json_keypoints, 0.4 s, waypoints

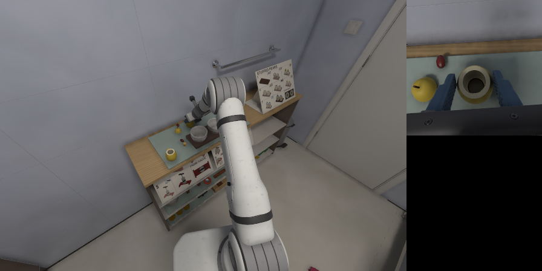R 802 96 867, 56 32 -76, 49 -87 -1, 52. Camera 5 137 1502, 71 -11 -70, -16 -99 0
{"arm": {"points": [734.1, 57.3, 958.8, 784.3, 126.9, 867.7, 819.2, 64.4, 867.2]}}

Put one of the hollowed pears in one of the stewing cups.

{"arm": {"points": [733.0, 55.5, 976.7, 784.0, 124.0, 885.6, 817.4, 63.9, 885.2]}}
